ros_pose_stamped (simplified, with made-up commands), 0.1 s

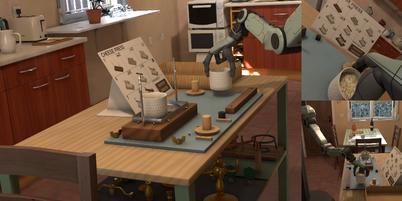R 577 -564 114, 0 0 -100, 99 -14 0, 87, tips 20 4 149, 31 110 150, 8 110 150, -14 51 69. Base. Camera 87 1520 574, 36 -90 -25, -93 -35 -8
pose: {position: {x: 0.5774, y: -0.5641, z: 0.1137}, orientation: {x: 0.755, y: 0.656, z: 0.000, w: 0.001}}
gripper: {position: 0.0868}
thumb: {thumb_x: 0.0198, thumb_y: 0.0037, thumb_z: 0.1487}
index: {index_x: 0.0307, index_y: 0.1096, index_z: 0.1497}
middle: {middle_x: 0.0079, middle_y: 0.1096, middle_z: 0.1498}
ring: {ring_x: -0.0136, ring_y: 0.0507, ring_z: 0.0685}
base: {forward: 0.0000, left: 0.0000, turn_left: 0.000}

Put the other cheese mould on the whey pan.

pose: {position: {x: 0.5767, y: -0.5281, z: 0.1215}, orientation: {x: 0.754, y: 0.657, z: 0.000, w: -0.001}}
gripper: {position: 0.0723}
thumb: {thumb_x: 0.0204, thumb_y: 0.0240, thumb_z: 0.1484}
index: {index_x: 0.0299, index_y: 0.0993, index_z: 0.1499}
middle: {middle_x: 0.0080, middle_y: 0.0994, middle_z: 0.1489}
ring: {ring_x: -0.0136, ring_y: 0.0516, ring_z: 0.0669}
